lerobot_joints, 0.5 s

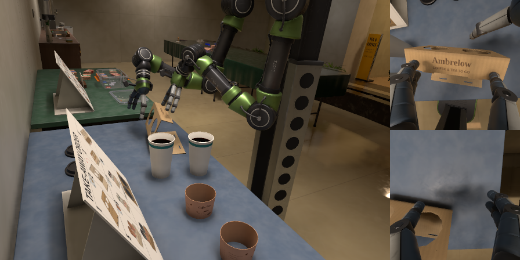R joints -7 11 104 42 -106 89, 543 -92 110, 23 5 -97, 31 -95 3, 119, tips 0 -69 146, 12 68 146, -12 67 147. L joints -38 -3 131 10 -91 125, 420 -1 165, 39 18 -90, 7 -98 -16, 126, tips 0 75 146, 12 -74 147, -12 -74 147. Torso joints 615. Base. Camera 556 1060 520, -22 -89 -39, -97 21 6
{"right_j1.pos": -6.7, "right_j2.pos": 11.1, "right_j3.pos": 104.4, "right_j4.pos": 42.3, "right_j5.pos": -106.0, "right_j6.pos": 89.2, "right_grip.pos": 94, "right_thumb_x.pos": 0.0, "right_thumb_y.pos": -68.6, "right_thumb_z.pos": 145.7, "right_index_x.pos": 11.5, "right_index_y.pos": 67.6, "right_index_z.pos": 146.4, "right_middle_x.pos": -11.5, "right_middle_y.pos": 66.8, "right_middle_z.pos": 147.1, "left_j1.pos": -38.1, "left_j2.pos": -3.2, "left_j3.pos": 130.7, "left_j4.pos": 10.0, "left_j5.pos": -91.4, "left_j6.pos": 125.3, "left_grip.pos": 100, "left_thumb_x.pos": 0.0, "left_thumb_y.pos": 75.2, "left_thumb_z.pos": 145.7, "left_index_x.pos": 11.5, "left_index_y.pos": -74.1, "left_index_z.pos": 146.8, "left_middle_x.pos": -11.5, "left_middle_y.pos": -73.9, "left_middle_z.pos": 146.5, "t1.pos": 614.6, "forward.pos": 0.0, "left.pos": 0.0, "turn_left.pos": 0.0}

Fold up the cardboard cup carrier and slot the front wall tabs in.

{"right_j1.pos": -15.7, "right_j2.pos": 16.4, "right_j3.pos": 92.0, "right_j4.pos": 39.8, "right_j5.pos": -97.5, "right_j6.pos": 108.9, "right_grip.pos": 94, "right_thumb_x.pos": 0.0, "right_thumb_y.pos": -68.5, "right_thumb_z.pos": 145.8, "right_index_x.pos": 11.5, "right_index_y.pos": 67.3, "right_index_z.pos": 146.2, "right_middle_x.pos": -11.5, "right_middle_y.pos": 67.2, "right_middle_z.pos": 147.0, "left_j1.pos": -38.3, "left_j2.pos": -3.0, "left_j3.pos": 130.2, "left_j4.pos": 9.5, "left_j5.pos": -91.5, "left_j6.pos": 125.3, "left_grip.pos": 100, "left_thumb_x.pos": 0.0, "left_thumb_y.pos": 74.2, "left_thumb_z.pos": 145.6, "left_index_x.pos": 11.5, "left_index_y.pos": -74.0, "left_index_z.pos": 146.5, "left_middle_x.pos": -11.5, "left_middle_y.pos": -73.7, "left_middle_z.pos": 146.3, "t1.pos": 614.4, "forward.pos": 0.1, "left.pos": -0.1, "turn_left.pos": 0.0}
